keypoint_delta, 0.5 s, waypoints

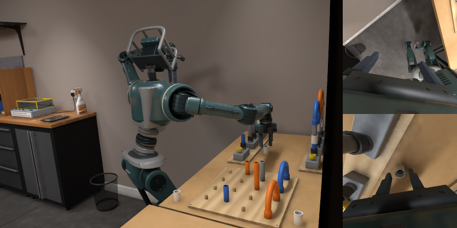R 495 545 1549, 0 100 -1, 97 0 23, 45. L -4 174 1861, 0 100 -1, 25 -1 -97, 110. Base. Camera 585, -2 21 98, 100 8 0

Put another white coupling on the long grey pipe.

R499521500501500500501499500 L500500500 B500500500
